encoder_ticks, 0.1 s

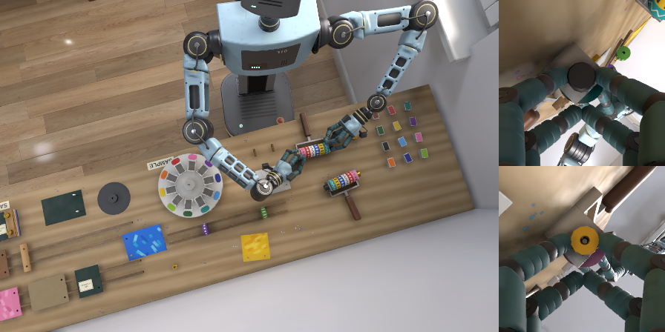R joints 73 15 -79 61 -42 78 52, 459 81 45, -50 76 -41, -70 -8 71, 20, tips 19 -15 131, 19 21 130, -19 8 128, -19 -6 128. L joints 50 99 -74 131 -26 21 -46, 419 207 44, 49 -76 -42, 71 7 71, 20, tips 19 18 131, 19 -19 131, -19 -7 128, -19 7 128. Torso joints 570. Base. Camera 603 -139 1164, -12 2 -99, 13 99 0
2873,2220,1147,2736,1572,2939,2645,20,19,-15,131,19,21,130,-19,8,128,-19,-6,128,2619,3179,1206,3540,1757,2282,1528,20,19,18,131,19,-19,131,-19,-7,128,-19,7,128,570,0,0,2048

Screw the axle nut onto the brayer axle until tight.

2873,2219,1147,2736,1572,2939,2645,28,19,-22,131,19,27,130,-19,15,128,-19,-14,128,2619,3178,1206,3539,1756,2282,1527,28,19,23,131,19,-25,131,-19,-14,128,-19,14,128,570,0,0,2048
